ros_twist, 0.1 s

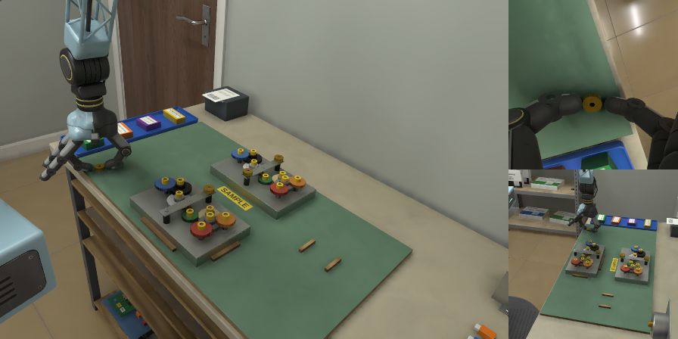R 543 353 17, 0 0 -100, -81 59 0, 28, tips 0 -26 158, 30 124 158, 0 25 160, -30 123 159. Camera 47 -420 596, 72 44 -54, 57 -82 10

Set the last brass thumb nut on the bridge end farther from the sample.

twist: {linear: {x: 0.000, y: 0.000, z: 0.000}, angular: {x: 0.00, y: 0.00, z: 0.00}}
gripper: {position: 0.018}
thumb: {thumb_x: 0.000, thumb_y: 0.000, thumb_z: 0.000}
index: {index_x: 0.000, index_y: 0.000, index_z: 0.000}
middle: {middle_x: 0.000, middle_y: 0.000, middle_z: 0.000}
ring: {ring_x: 0.000, ring_y: 0.000, ring_z: 0.000}
